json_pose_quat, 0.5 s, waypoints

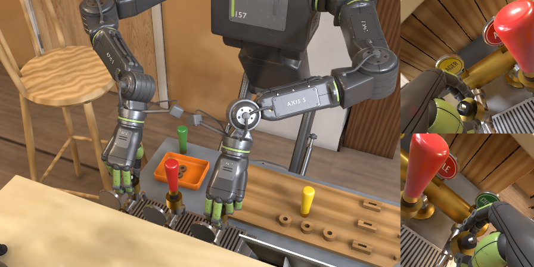R 627 -109 154, 0 0 -100, 100 7 0, 29, tips 15 25 124, 25 69 126, 7 69 125, -10 40 58, -21 39 53. L 626 111 154, -1 0 -100, -100 -7 1, 29, tips 16 -25 124, 24 -69 125, 6 -69 125, -10 -40 59, -21 -40 53. Base. Camera 1284 384 985, -69 -33 -65, -42 91 -2
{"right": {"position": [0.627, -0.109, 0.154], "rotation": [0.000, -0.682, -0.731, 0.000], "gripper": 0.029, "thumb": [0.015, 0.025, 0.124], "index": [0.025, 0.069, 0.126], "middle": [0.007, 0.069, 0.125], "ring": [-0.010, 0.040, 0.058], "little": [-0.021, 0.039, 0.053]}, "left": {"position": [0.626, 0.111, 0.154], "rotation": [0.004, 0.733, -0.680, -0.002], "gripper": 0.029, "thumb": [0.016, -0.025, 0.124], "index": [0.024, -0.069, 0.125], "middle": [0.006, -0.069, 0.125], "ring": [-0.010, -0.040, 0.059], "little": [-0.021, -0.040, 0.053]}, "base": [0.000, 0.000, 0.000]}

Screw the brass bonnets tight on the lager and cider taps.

{"right": {"position": [0.627, -0.107, 0.155], "rotation": [0.001, -0.907, -0.421, 0.000], "gripper": 0.014, "thumb": [0.018, 0.053, 0.114], "index": [0.022, 0.052, 0.121], "middle": [0.006, 0.053, 0.119], "ring": [-0.010, 0.042, 0.056], "little": [-0.021, 0.041, 0.051]}, "left": {"rotation": [0.006, 0.429, -0.903, 0.003], "gripper": 0.015, "thumb": [0.016, -0.054, 0.114], "index": [0.022, -0.055, 0.121], "middle": [0.006, -0.055, 0.120], "ring": [-0.011, -0.042, 0.056], "little": [-0.021, -0.041, 0.052]}}
